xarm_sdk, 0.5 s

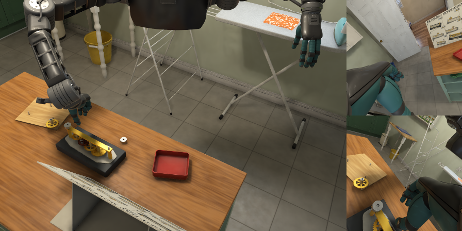R 499 -301 140, 0 0 -100, -100 4 0, 36, tips 15 21 124, 24 73 125, 6 72 125, -10 40 66. L 381 467 377, 0 0 -100, -100 0 0, 96, tips 15 12 123, 21 -106 124, 4 -106 125, -13 -107 122. Base. Camera 1291 45 906, -73 0 -68, -3 100 3
right.set_servo_cartesian([499.0, -300.6, 139.8, -179.9, -0.2, -92.2])
right.set_gripper_position(318)
right.move_thumb(15.2, 21.3, 123.9)
right.move_index(24.1, 72.5, 125.3)
right.move_middle(5.9, 71.8, 124.9)
right.move_ring(-9.9, 40.3, 65.8)
left.set_servo_cartesian([381.4, 467.1, 377.5, -180.0, 0.0, -90.0])
left.set_gripper_position(850)
left.move_thumb(15.0, 12.0, 123.1)
left.move_index(21.1, -105.6, 124.2)
left.move_middle(4.0, -106.2, 125.3)
left.move_ring(-12.6, -106.9, 121.5)
base.move(0.0, 0.0, 0.0)

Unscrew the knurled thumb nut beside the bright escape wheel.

right.set_servo_cartesian([502.2, -338.2, 143.3, -180.0, -0.2, -143.7])
right.move_thumb(15.3, 21.3, 123.9)
right.move_index(24.0, 72.6, 125.3)
right.move_middle(5.9, 71.9, 124.9)
right.move_ring(-9.9, 40.2, 65.9)
left.set_servo_cartesian([381.4, 467.1, 377.4, -180.0, 0.0, -90.0])
base.move(-0.1, -0.2, 0.0)
